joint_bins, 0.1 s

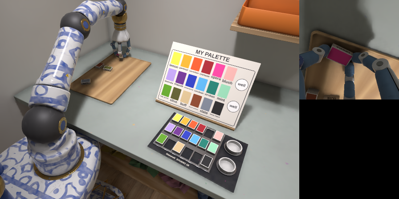R joints -17 54 -23 47 19 81 103, 671 80 22, 1 0 -100, -23 -97 0, 31, tips 0 -45 147, 11 7 148, -11 7 147. Torso joints 372. Base. Camera -199 -407 540, 72 26 -64, 37 -93 4

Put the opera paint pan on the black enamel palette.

129 127 128 125 128 132 128 29 128 128 128 128 128 128 128 128 128 128 128 128 128
